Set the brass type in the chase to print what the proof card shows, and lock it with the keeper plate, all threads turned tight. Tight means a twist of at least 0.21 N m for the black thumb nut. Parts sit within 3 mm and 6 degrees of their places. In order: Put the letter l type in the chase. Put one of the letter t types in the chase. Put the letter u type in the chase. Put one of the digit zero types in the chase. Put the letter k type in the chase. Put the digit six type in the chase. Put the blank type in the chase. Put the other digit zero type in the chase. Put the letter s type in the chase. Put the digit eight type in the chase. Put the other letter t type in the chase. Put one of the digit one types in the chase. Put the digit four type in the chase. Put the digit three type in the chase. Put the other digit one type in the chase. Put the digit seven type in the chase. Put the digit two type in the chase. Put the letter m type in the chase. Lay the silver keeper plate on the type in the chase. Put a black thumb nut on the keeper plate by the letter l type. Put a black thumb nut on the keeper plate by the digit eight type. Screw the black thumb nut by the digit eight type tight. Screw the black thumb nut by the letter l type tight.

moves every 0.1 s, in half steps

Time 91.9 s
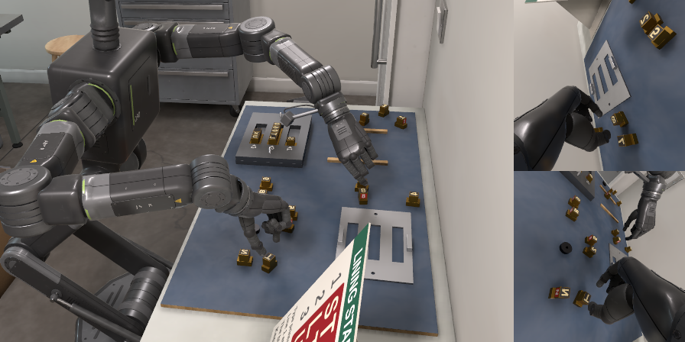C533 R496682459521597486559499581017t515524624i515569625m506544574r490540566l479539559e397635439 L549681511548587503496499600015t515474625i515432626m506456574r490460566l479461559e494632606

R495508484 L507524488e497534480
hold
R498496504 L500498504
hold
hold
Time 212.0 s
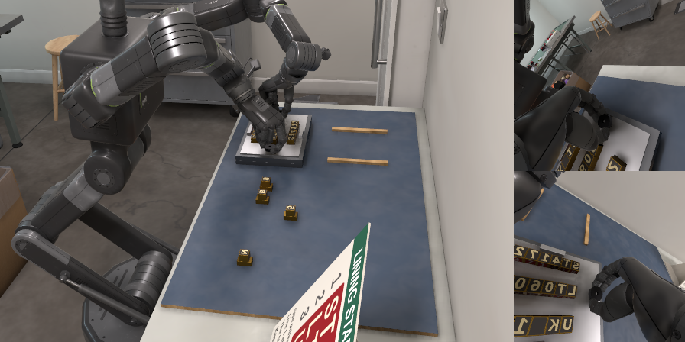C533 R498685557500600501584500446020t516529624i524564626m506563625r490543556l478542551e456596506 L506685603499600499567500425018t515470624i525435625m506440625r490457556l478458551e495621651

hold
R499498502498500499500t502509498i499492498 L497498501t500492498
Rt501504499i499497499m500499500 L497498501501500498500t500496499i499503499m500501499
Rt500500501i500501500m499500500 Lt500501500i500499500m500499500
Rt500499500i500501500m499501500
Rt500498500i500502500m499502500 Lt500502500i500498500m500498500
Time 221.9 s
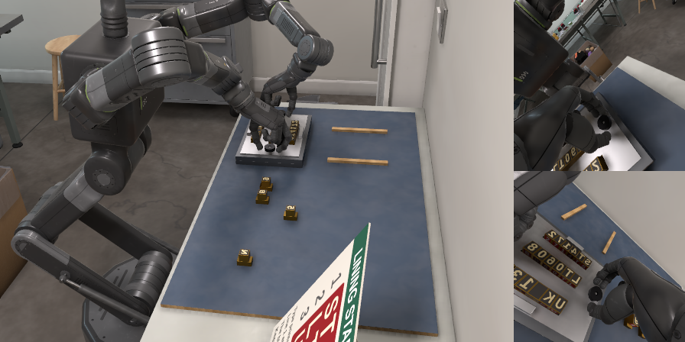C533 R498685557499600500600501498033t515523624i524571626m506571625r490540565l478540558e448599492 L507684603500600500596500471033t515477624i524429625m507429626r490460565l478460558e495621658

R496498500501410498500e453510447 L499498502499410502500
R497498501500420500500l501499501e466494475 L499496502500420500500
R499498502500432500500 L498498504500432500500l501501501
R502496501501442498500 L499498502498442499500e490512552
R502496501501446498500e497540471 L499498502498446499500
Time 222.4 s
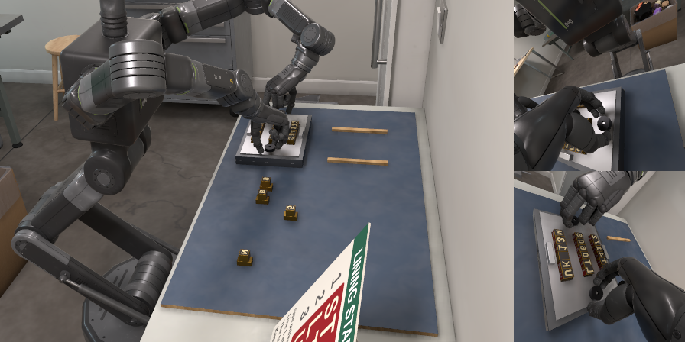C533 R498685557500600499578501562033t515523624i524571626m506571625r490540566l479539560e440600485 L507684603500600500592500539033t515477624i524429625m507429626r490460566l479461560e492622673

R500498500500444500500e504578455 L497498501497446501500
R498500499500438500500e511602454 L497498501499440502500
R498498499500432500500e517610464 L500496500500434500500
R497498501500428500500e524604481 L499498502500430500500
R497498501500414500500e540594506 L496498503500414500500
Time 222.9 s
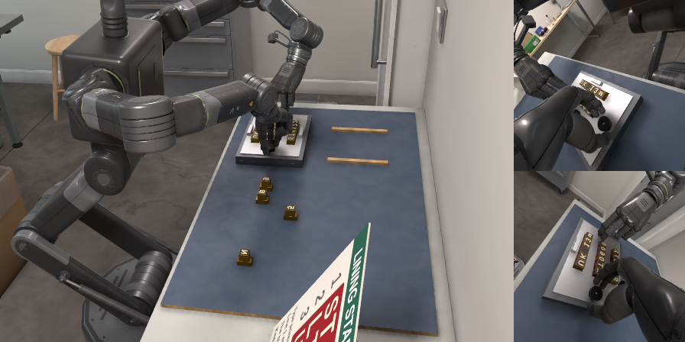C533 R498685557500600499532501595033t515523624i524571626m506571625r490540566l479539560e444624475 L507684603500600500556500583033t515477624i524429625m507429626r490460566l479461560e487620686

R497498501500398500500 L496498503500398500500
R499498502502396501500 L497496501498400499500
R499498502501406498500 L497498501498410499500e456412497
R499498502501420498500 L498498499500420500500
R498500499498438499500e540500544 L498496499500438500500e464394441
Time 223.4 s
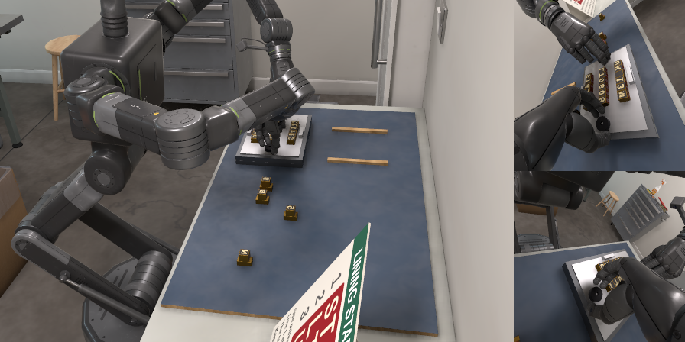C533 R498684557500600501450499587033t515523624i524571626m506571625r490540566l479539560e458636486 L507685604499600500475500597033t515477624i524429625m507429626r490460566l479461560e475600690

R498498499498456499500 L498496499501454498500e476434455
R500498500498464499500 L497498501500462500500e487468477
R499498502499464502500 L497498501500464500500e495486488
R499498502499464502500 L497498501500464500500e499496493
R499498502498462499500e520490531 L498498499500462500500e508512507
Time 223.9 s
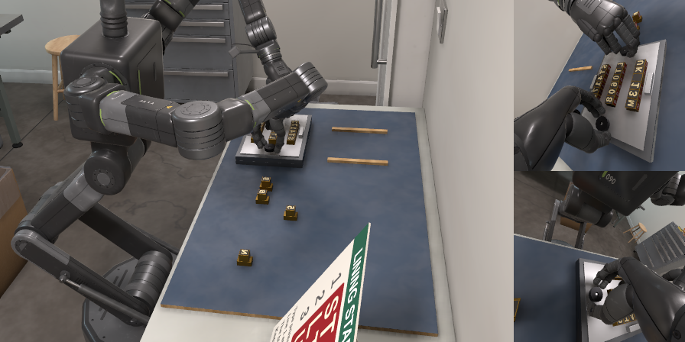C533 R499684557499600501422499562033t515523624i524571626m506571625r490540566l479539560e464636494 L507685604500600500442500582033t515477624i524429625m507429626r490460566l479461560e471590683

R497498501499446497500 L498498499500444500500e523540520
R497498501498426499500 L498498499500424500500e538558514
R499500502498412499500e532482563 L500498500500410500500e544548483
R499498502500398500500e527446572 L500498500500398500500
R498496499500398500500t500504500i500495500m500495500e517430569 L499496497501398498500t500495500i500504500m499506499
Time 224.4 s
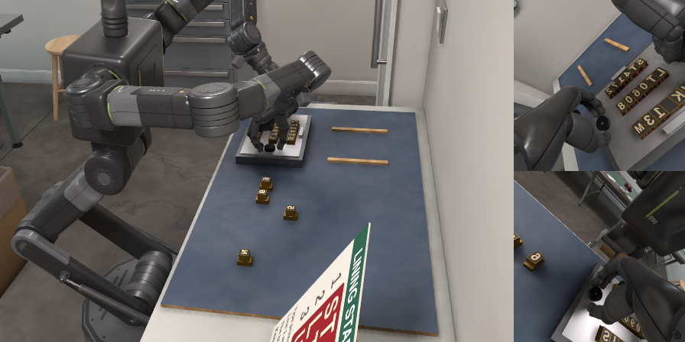C533 R499685558500600501400500497033t515523624i524571626m506571625r490540566l479539560e471629508 L507685604499600499403499525033t515477624i524429625m507429626r490460566l479461560e480599680

R496496498498418499500t500505500i500494500 L496496495501416498500
R496498498498444499500i500494500m500495500e505482525 L495498497502442501500t500495500i500504500m500506500
R498500499500472500500t500504500i500496500m500496500 L496500498502472501500t500496500i500504500m500504500
R500498500500500500500t500502499m500499499 L497500501502500501500t500495499i500502500m500503499l500500499
R497498501500530500500t500510497i499495498m500496498r500500498l500500498 L497500501500530500500t501484495i499506498m500508496r500500497l500500498
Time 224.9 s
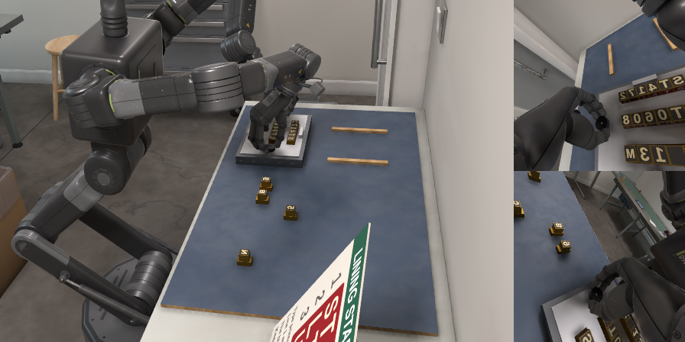C533 R499684557500600500411500454023t515527625i524564626m506565625r490540566l479539560e473623514 L507684603500600500402500481022t515472625i524435625m506434626r490460566l479461560e483597668

R497498501500558500500t501516495i498493497m500493497r500500497 L497500501500558500500t503474490i498511496m499513494l501500497
R497498501500586500500l501500497e486506463 L499498502500586500500t502478492i499509497m499511496r500500497e480522587
R497498501500600500500t502518495i499492498m500492497r500500497 L499498502500600500500t500483494i499507498m500510497r500500497l501499497
R497498501500596500500t502519494m499491496r500500497l501501497e474500443 L499498502498594499500t499481494i499508498r500500497e472522580
R498498499502586501500t502520494i499490497m499490496 L500498500498586499500t498480493m500510496r500500497l500500498e472504551
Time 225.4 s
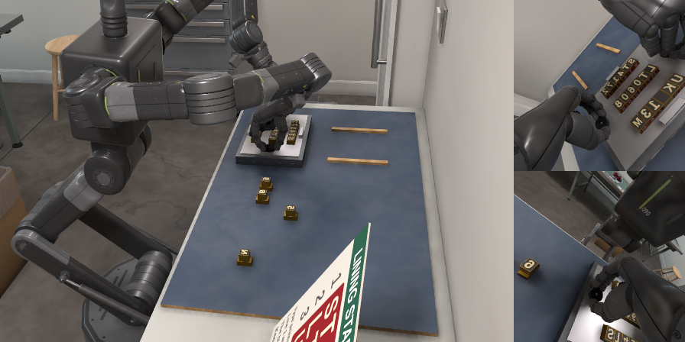C533 R499685557500600499404500527019t515529624i524562625m506564624r490540562l479539556e469625504 L507685604499600500414499552018t517469624i523437624m506435625r490460561l479460555e478602687

R498498499503574499500i498491497m499490497r500500497l500500498 L500498500498576499500r500500497l500500498
R498498499501564498500t502518494m500491497r500500497l500500498 L500498500498566499500t498481494i499507498m500509497l500500498
R498498499500558500500e470492459 L501498498498560499500t498482494r500499497l500499498e502532526
R498498499500558500500t502516495i499493498m500492497r500501498l500501498 L501498498498558499500t498483494i500506498m500508497l500499498e513564534
R500498500500560500500t502515496l500501498 L501498498500560500500t498484495i500505499e522590535
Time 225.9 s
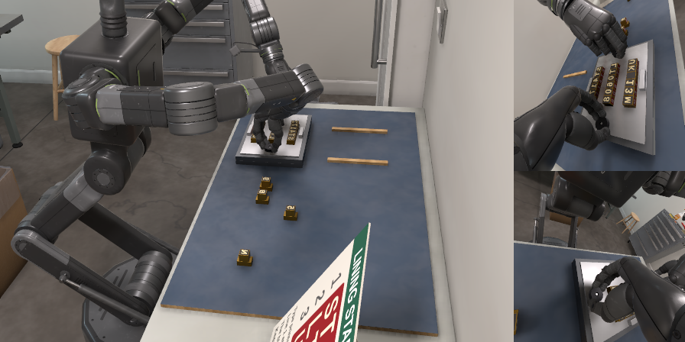C533 R498685557500600499437500577019t515529624i523562625m506564625r491540558l479540553e460623492 L506685604500600500460500592018t516470624i523438624m506436625r491459558l479460552e476608695

R498498499501566498500m500493497 L501498498500566500500t498485495i500504499m500506498r499499499l500499499e526604528
R498498499503572499500t501514496i499494498r499501499l500501499 L501498498499572502500t497485495i499503499l500499499e528604511
R498498499501578498500m500494498 L501498498497580501500t497486496m500505498r499499499e533596489
R498498499500594500500t500513497r499501499l500501499 L502498496499596502500t497487496i499503499r500499499
R498498499500604500500r500501499e442436477 L500498496499604502500
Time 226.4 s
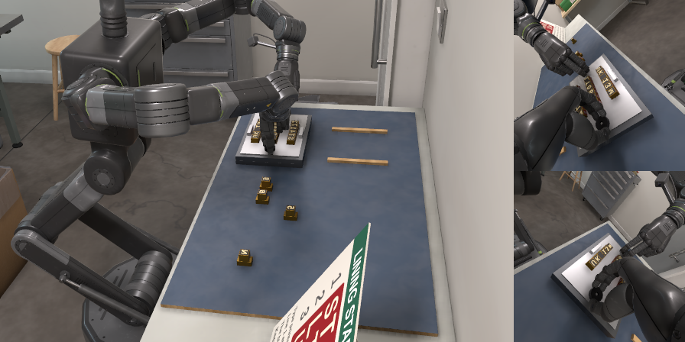C533 R498685558500600499502501600019t515529624i524562625m507564625r490541557l478541551e448617481 L507685604500600500529500596019t516470624i523437625m506435625r490458556l478458551e484631695

R498498499503596499500t501514496r500502499 L500496496498598499500t497485496i499504499m500506498r500499499
R500498500501586498500e469386545 L498496495498588499500t497484495i499505499m500506498
R500498500501572498500t502512497 L498498495500572500500m500507498
R499498497500552500500e488408568 L498498495499552502500t496484495
R497498496502540501500e493456537 L498498495502540501500t496485495m500506498
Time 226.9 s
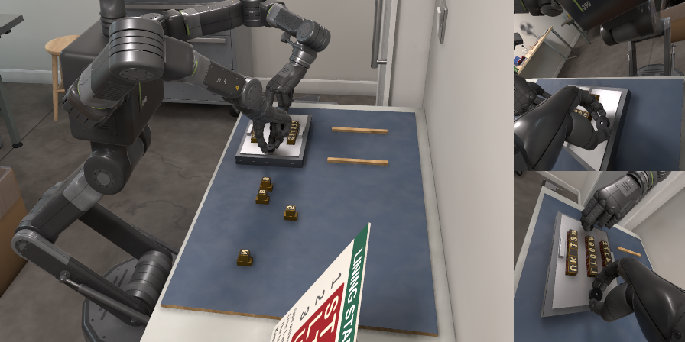C533 R498685558501600499564500577019t515529624i524562625m507564625r490543556l478542551e440592492 L507685604500600499583500556019t516470624i523437625m506435625r490457556l478458551e492636680

R497498496502536501500i499495499e498482517 L498496492502536501500t496486496i500504499
R496498498500534500500e500492509 L498496492500534500500t496488496
R498498499500534500500t501511497 L497498494500534500500i500503499m500506498e511492467
R498498499500534500500t501510497e507524483 L497498494501534498500t496489497m500505498
R498500499500552500500t501509498e520548468 L495496493501552498500
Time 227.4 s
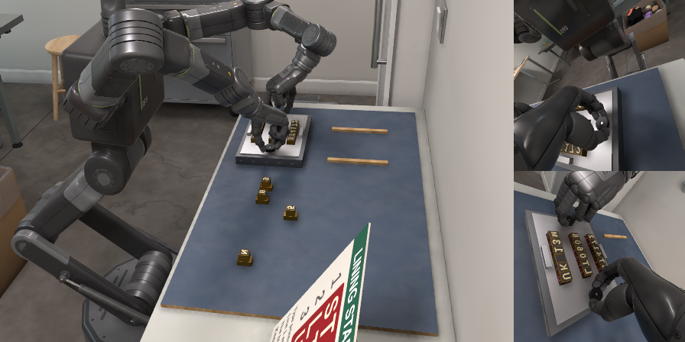C533 R498685558500600500587500550019t515529624i524563625m507565625r490543556l478542551e440591492 L507685604500600499597500524019t516470624i524437625m507435625r490457556l478458551e495635672

R498500499500578500500i499495499m499494498e538562475 L495498493501578498500
R499498497501598498500 L495498493501598498500t496488496e513478421
R497498496501610498500i499496499 L495498493501610498500e504442418
R496498498498604499500t501509498e559486584 L495496493502604501500e495432425
R496498498500582500500t500508498m500496499 L494496494502582501500t496487496i499504499m499507498e492442443
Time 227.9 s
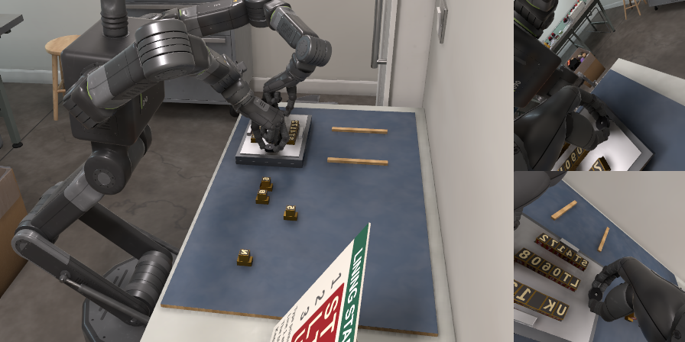C533 R499685558500600500595500468020t516529624i524563626m506564625r490543556l478542551e453596500 L508685604500600499583499444019t515470624i524437625m507435625r490457556l478458551e496625655

R496498498500554500500t500507498i499497499 L494496494503554499500t497485496i499505499e492460464
R496498498500526500500 L494496494501526498500t497485495
Rt500507498m500497499 Li499505498m500508497
Rm500496498 Lt497488496
Rt500508498i500496499 Lt496489496m500507497
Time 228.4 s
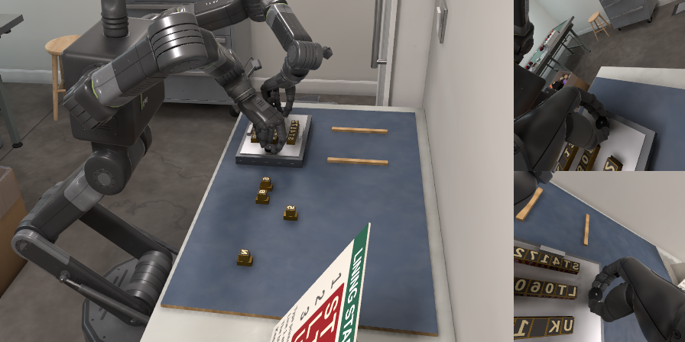C533 R499685558500600501584500446020t516529624i524563626m506564625r490543556l478542551e456596506 L508685604500600499566499425019t516469624i524436625m507434625r490457556l478458551e495620651

Rt500505499i500498499m500497499 Lt498494499i499503500m500504499
Rt500501500i500499500m500499500 Lt500499500i500500501m499500500
Rt500499500i499501500m500501500 L493496496t500501500i500499500m500499500
Rt500498500i499502500m500502500 Li500498500m500498500
Rt500498500i500502500m500502500 Lt499501500i500498500m500498500
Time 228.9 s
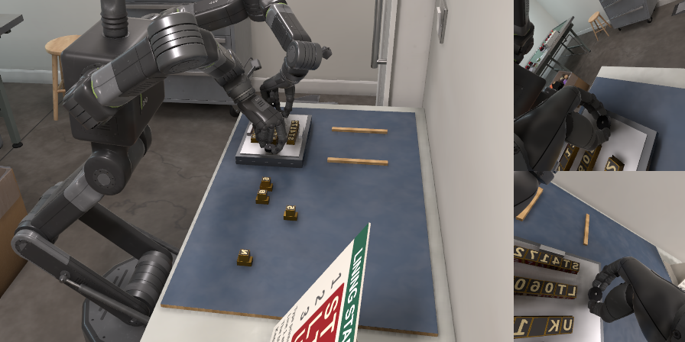C533 R498685557500600501584500446024t516527624i523565626m506566625r490543556l478542551e456596506 L507684603500600499566499425023t516472624i524434625m507432625r490457556l478458551e495620651

Rt500497500i500503500m500503500 Lt499502500i500498500m500497500
Rt500496500i500506500m500504500r500499502l500499501 Lt499505500i500496500m500497500r500501502l500501501
Rt499497500m500504500r500498506l501498505 Lt499506500i499495500r500502506l500502505
Ri500503500r500499504l500498504 Lt499504500r500501504l500501504
Rm500501500r500497504l501499506 Li499499500r500502504l500501503
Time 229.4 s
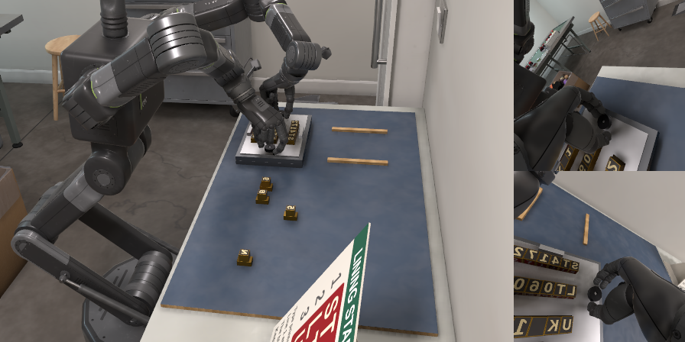C533 R498685557500600501584500446033t515523624i524571626m506571625r490541560l478540555e456596506 L507684603500600499566499425033t515477624i524428625m507429626r490459560l478460555e495620651

R499498502500490500500r500498504l500499504 L497498501500490500500i500501500r500501505l501502503
R499498502500468500500l501500504 L497498501500468500500l501502503
R498498499500440500500l500500502e471508445 L499498502500440500500r500499503e503506520
R496498498500410500500r500500502 L500498500500412500500r500500502l501500501
R497498501500398500500l500500501e447524414 L497498501500400500500l500499501e496504553
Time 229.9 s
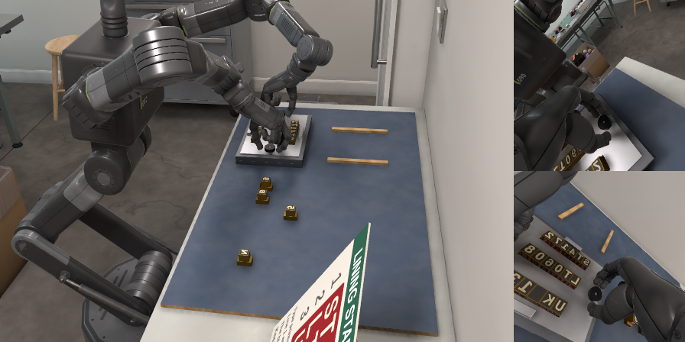C533 R498685557499600500600501494033t515523624i524571626m506571625r490539565l478539559e450598495 L507684603500600500594500467033t515477624i524429625m507429626r490460565l479462558e495621656

R497498501500404500500r500501501 L499498502499404502500r500500501
R497498501500412500500r500501501e456504456 L499496502500410500500l500499501e489498562
R497498501501424498500 L498498504500424500500
R499496502501436498500e479490489 L498498504497436501500
R500496500501444498500e491512484 L499498502497444501500e487512552
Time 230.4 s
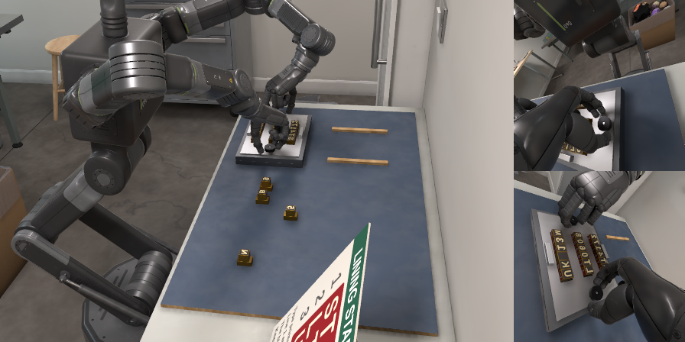C533 R498685557500600499580500561033t515523624i524571626m506571625r490540566l478539560e441600485 L507684603500600500593500537033t515477624i524429625m507429626r490460566l479461559e493621671

R502496501501446498500e500550466 L499498502500448500500
R500500500500442500500e506588451 L497498501500444500500
R498500499500436500500e514606458 L498496499500438500500
R496498498500432500500e520604472 L497498501500432500500
R497496501500424500500e527602488 L499498502498426499500
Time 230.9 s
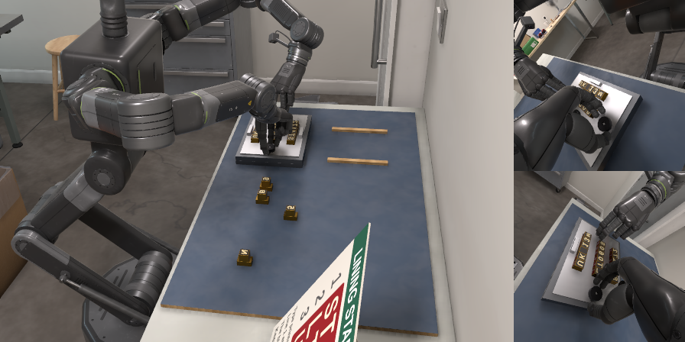C533 R499684557500600500535500594033t515523624i524571626m506571625r490540566l478539560e443620476 L507684603500600500558500581033t515477624i524429625m507429626r490460566l479461559e488620685

R497498501500408500500 L498498504498410499500
R499500502500396500500 L498498504500398500500
R501496503501402498500 L497496501500402500500e455426521
R499498502500408500500 L496496498500410500500e456394481
R497498501500424500500 L496496498498426499500
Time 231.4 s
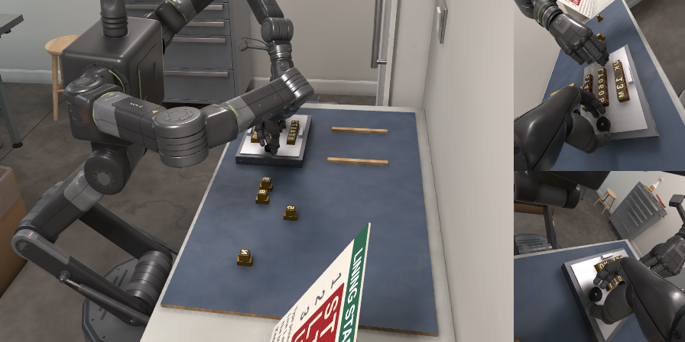C533 R498684558500600501452499587033t515523624i524571626m506571625r490540566l478539560e456634484 L507685603500600500477500597033t515477624i524429625m507429626r490460566l479461559e476604692

R498500499500444500500 L498498499498446499500e468408446
R500498500498460499500 L498496499500458500500e482446463
R499498502498464499500 L497498501502462501500e491474479
R499500502498464499500 L497498501500464500500e495488488
R499498502498464499500 L497498501500464500500e502500496
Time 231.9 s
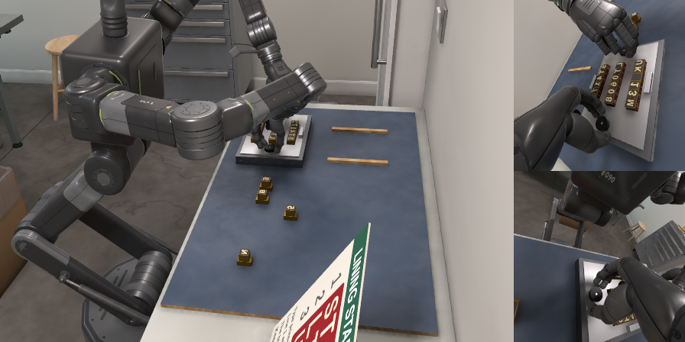C533 R499685557500600500422500563033t515523624i524571626m506571625r490540566l478539560e463635493 L507685604499600500443500582033t515477624i524429625m507429626r490460566l479461559e471590683

R498498499498458499500e521492532 L498498499500458500500e512522511
R498498499500440500500 L498498499500438500500e528548520
R497500501500422500500 L500498500500420500500e537548499
R499498502498408499500e532472567 L502496501501406498500e543532467
R497498501498396499500i500498500m500499500e524436572 L498498499500396500500i500501500m500501500
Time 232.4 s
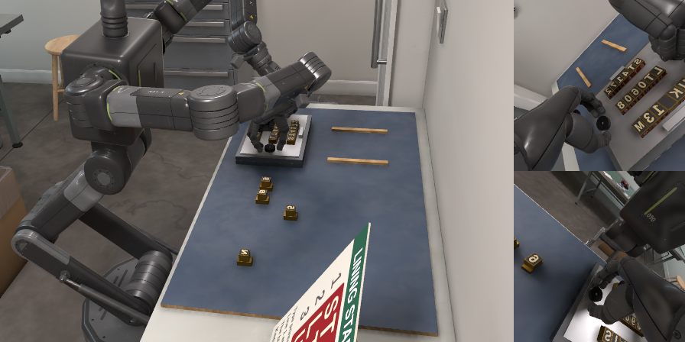C533 R499685558500600501400500501033t515523624i524571626m506571625r490540566l478539560e470632505 L507684604500600500404500529033t515477624i524429625m507429626r490460566l479461559e478599683

R498496499498402499500t500505500i500494500m500495500e517434566 L496498495500402500500t500495500i500505500m500506500
R496496498500424500500 L495498497501422498500
R498498499500454500500i500494500m500495500 L496498498503452499500t500495500i500505500m500506500
R498500499500480500500t500499500i500499500m500499500 L498500499502480501500t500496500i500504500m500501500
R497498501498510499500t500509498i499496499m500497499r500500499l500500499e501496503 L497500501502510501500t501496499i500502499m499504498
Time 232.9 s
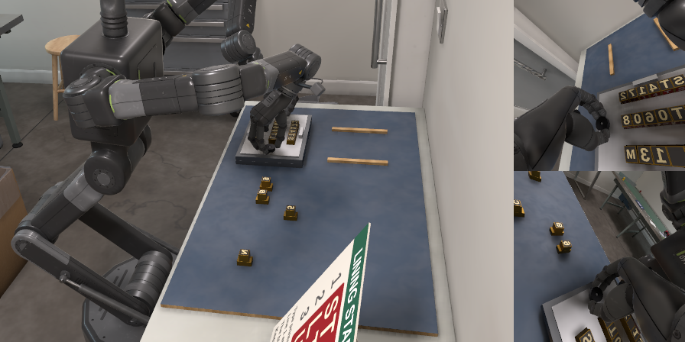C533 R499685557500600501411500454024t515526625i524564626m506565625r490540566l478539560e473624514 L507684603500600500402500481023t515472624i524435626m507434626r490460566l479461559e483597667

R497498501498538499500t501518495i499491497m500493497r500500497l501500497 L497500501500536500500t501488497i499506498m499508497r500500497l500500498
R497498501500566500500t502526491i498488496m500489495e491504475 L497500501500566500500t502484495i499507497m499510496
R498498499502594501500r500500497 L497498501500594500500t500486496i499506498m500508497r500500497l501500497
R497496501500600500500i498488496m499489496r500500497l501500498e478504445 L497498501500600500500t499484495i499506498m500509497r500500497e474528595
R497496501500592500500t503522493i499489496l501500498 L497498501498592499500t499482494i499507498m500510496r500500497l501499498e471516571
